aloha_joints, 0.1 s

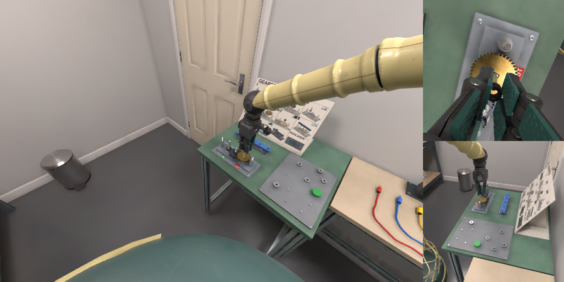R joints 125 -6 54 96 -51 -53 -6, 620 254 112, 0 1 -100, -99 11 0, 13. Torso joints 655. Camera 115 52 640, 57 45 -69, 63 -78 0
[2.173, -0.111, 0.943, 1.675, -0.898, -0.930, -0.105, 0.12, 0.655]

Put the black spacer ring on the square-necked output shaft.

[2.171, -0.113, 0.940, 1.677, -0.901, -0.924, -0.103, 0.00, 0.655]
